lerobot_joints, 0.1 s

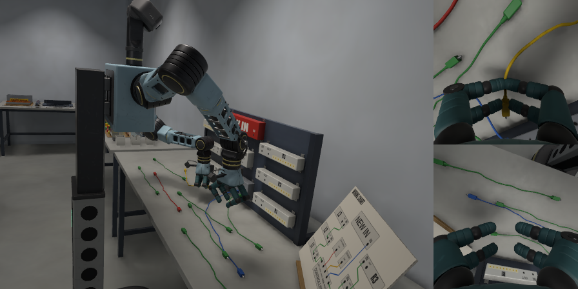R joints 16 110 -52 131 82 -50 -76, 287 -401 173, 2 2 -100, -30 96 1, 24, tips 19 -20 109, 19 20 109, -19 20 109, -19 -20 109. L joints 30 18 -63 92 34 -89 -67, 396 37 50, 3 -2 -100, 59 81 0, 0, tips 19 4 108, 19 -6 107, -19 -11 108, -19 11 108. Torso joints 805. Base. Camera -184 -1214 589, 44 87 -22, 90 -43 9
{"right_j1.pos": 16.1, "right_j2.pos": 110.1, "right_j3.pos": -52.4, "right_j4.pos": 130.7, "right_j5.pos": 82.4, "right_j6.pos": -49.5, "right_j7.pos": -75.8, "right_grip.pos": 22, "right_thumb_x.pos": 18.6, "right_thumb_y.pos": -20.2, "right_thumb_z.pos": 109.4, "right_index_x.pos": 18.6, "right_index_y.pos": 20.3, "right_index_z.pos": 108.8, "right_middle_x.pos": -18.6, "right_middle_y.pos": 20.2, "right_middle_z.pos": 108.9, "right_ring_x.pos": -18.6, "right_ring_y.pos": -20.0, "right_ring_z.pos": 109.1, "left_j1.pos": 30.2, "left_j2.pos": 17.7, "left_j3.pos": -62.9, "left_j4.pos": 91.8, "left_j5.pos": 33.6, "left_j6.pos": -89.1, "left_j7.pos": -67.3, "left_grip.pos": 0, "left_thumb_x.pos": 18.6, "left_thumb_y.pos": 3.6, "left_thumb_z.pos": 107.5, "left_index_x.pos": 18.6, "left_index_y.pos": -5.9, "left_index_z.pos": 107.4, "left_middle_x.pos": -18.6, "left_middle_y.pos": -11.1, "left_middle_z.pos": 107.8, "left_ring_x.pos": -18.6, "left_ring_y.pos": 10.9, "left_ring_z.pos": 107.8, "t1.pos": 805.4, "forward.pos": 0.0, "left.pos": 0.0, "turn_left.pos": 0.0}

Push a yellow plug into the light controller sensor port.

{"right_j1.pos": 16.2, "right_j2.pos": 110.2, "right_j3.pos": -52.5, "right_j4.pos": 130.8, "right_j5.pos": 82.3, "right_j6.pos": -49.5, "right_j7.pos": -75.8, "right_grip.pos": 22, "right_thumb_x.pos": 18.6, "right_thumb_y.pos": -20.2, "right_thumb_z.pos": 109.5, "right_index_x.pos": 18.6, "right_index_y.pos": 20.9, "right_index_z.pos": 109.0, "right_middle_x.pos": -18.6, "right_middle_y.pos": 20.5, "right_middle_z.pos": 108.8, "right_ring_x.pos": -18.6, "right_ring_y.pos": -19.9, "right_ring_z.pos": 109.2, "left_j1.pos": 32.2, "left_j2.pos": 12.2, "left_j3.pos": -57.7, "left_j4.pos": 86.7, "left_j5.pos": 31.5, "left_j6.pos": -92.8, "left_j7.pos": -53.3, "left_grip.pos": 0, "left_thumb_x.pos": 18.6, "left_thumb_y.pos": -10.1, "left_thumb_z.pos": 94.1, "left_index_x.pos": 18.6, "left_index_y.pos": 13.8, "left_index_z.pos": 85.8, "left_middle_x.pos": -18.6, "left_middle_y.pos": 9.8, "left_middle_z.pos": 86.4, "left_ring_x.pos": -18.6, "left_ring_y.pos": -9.9, "left_ring_z.pos": 86.4, "t1.pos": 805.4, "forward.pos": 0.2, "left.pos": 0.0, "turn_left.pos": 0.0}
